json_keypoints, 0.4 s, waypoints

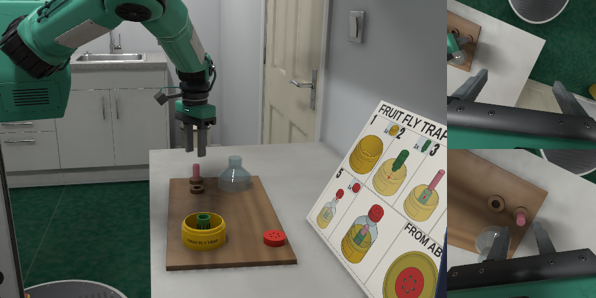R 426 -318 102, -1 0 -100, -35 94 0, 41. L 417 -82 349, 0 0 -100, 0 100 0, 110. Camera 108 -1362 461, 34 89 -31, 94 -35 0
{"right": {"points": [426.3, -318.5, 222.0, 436.1, -347.0, 102.0, 415.0, -289.9, 102.1]}, "left": {"points": [416.9, -82.6, 468.8, 416.6, -17.3, 349.0, 416.6, -147.3, 348.6]}}

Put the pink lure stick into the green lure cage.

{"right": {"points": [426.7, -319.7, 180.5, 436.8, -347.8, 60.3, 415.6, -290.7, 60.6]}, "left": {"points": [417.0, -82.0, 468.8, 416.7, -16.8, 348.9, 416.6, -146.8, 348.7]}}
